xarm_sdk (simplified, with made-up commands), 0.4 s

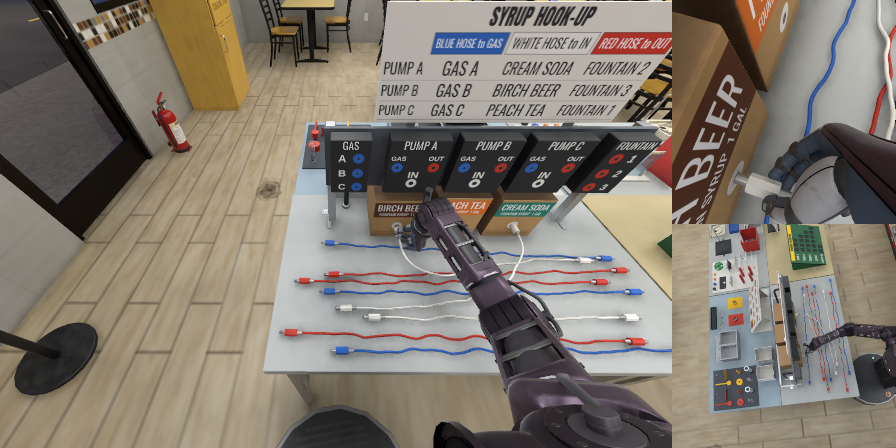R 577 -278 58, 54 52 -66, -21 -68 -71, 11, tips 14 26 104, 20 50 106, 5 49 105, -8 36 47, -18 35 42. Base. Head -9 49. Camera 128 -15 660, 65 -10 -75, -15 -99 0
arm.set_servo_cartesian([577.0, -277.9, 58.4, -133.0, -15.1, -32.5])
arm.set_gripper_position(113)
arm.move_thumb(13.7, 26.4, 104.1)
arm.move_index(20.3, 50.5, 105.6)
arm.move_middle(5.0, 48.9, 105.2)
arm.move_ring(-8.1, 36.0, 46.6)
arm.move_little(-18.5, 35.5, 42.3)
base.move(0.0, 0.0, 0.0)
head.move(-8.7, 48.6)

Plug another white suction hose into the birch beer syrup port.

arm.set_servo_cartesian([585.9, -279.1, 59.4, -133.0, -15.0, -32.5])
arm.set_gripper_position(0)
arm.move_thumb(16.4, 40.0, 100.0)
arm.move_index(18.2, 41.9, 102.6)
arm.move_middle(4.8, 43.1, 102.8)
arm.move_ring(-8.2, 36.1, 46.5)
arm.move_little(-18.2, 35.5, 42.2)
base.move(0.0, 0.2, 0.0)
head.move(-8.7, 48.5)
